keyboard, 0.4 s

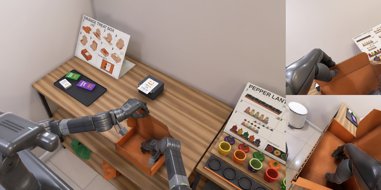R 27 1141 634, 1 100 1, -72 0 69, 56, tips 15 12 124, 21 81 126, 3 84 125, -13 82 122, -27 85 109. L 9 896 714, 59 76 29, -51 62 -59, 0, tips 15 -38 124, 20 -51 125, 2 -49 125, -14 -48 122, -29 -51 110. Base. Camera 1958, 0 74 68, 100 1 0

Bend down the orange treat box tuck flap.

R> middle 1 -2 0 L> a8 f6 s9 i12 l11 thumb -1 0 1 middle 1 -1 0 little -1 0 0
